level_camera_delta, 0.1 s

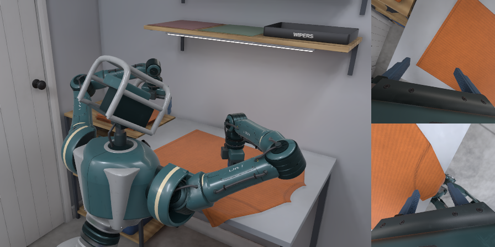R 180 654 1095, 0 100 0, 7 0 -100, 70. L -119 550 1498, 3 97 26, 95 5 -30, 110. Base. Camera 1601, 1 38 92, 100 -2 0

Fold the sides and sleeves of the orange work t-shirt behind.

R499513499500515500495 L483495517504493499500 B500500500
